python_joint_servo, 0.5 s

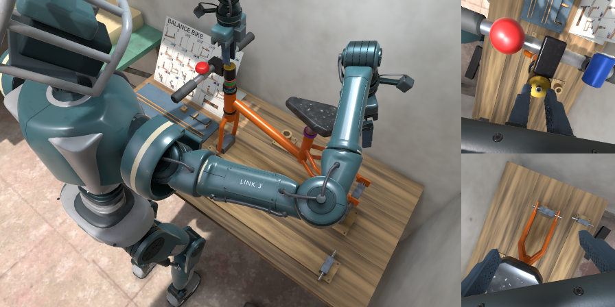R joints 120 78 -97 96 -100 106 70, 428 -509 487, 17 -26 -95, -84 -55 1, 110. L joints 133 -12 -127 65 -31 77 149, 455 -87 472, 0 0 -100, 100 7 0, 20. Torso joints 459. Base. Camera -185 -549 1106, 47 33 -82, 58 -81 0
right.servo_j([2.090, 1.362, -1.696, 1.678, -1.737, 1.853, 1.225])
right.gripper.move(0.110)
left.servo_j([2.319, -0.206, -2.210, 1.142, -0.542, 1.348, 2.604])
left.gripper.move(0.020)
torso.move(0.459)
base.move(0.000, 0.000, 0.000)

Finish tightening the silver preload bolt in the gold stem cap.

left.servo_j([2.306, -0.204, -2.219, 1.168, -0.552, 1.314, 2.611])
